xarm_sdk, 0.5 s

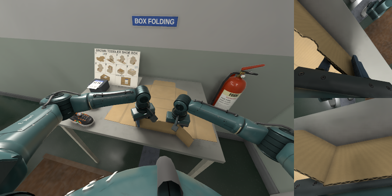R 450 -91 15, 0 0 -100, 5 100 0, 50. L 444 82 50, 2 0 -100, -51 86 -1, 51. Base. Head 9 41. Camera 111 13 532, 74 11 -66, 15 -99 0
right.set_servo_cartesian([450.5, -90.9, 14.8, 179.9, -0.3, 177.0])
right.set_gripper_position(383)
left.set_servo_cartesian([443.6, 82.5, 50.3, -179.4, 1.1, -149.1])
left.set_gripper_position(393)
base.move(0.0, 0.0, 0.0)
head.move(8.6, 41.2)

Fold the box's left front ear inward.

right.set_servo_cartesian([451.0, -92.1, 1.9, 179.9, -0.1, 176.6])
left.set_servo_cartesian([453.4, 95.8, 50.4, -180.2, -0.7, -123.5])
left.set_gripper_position(388)
base.move(-0.1, 0.0, 0.0)
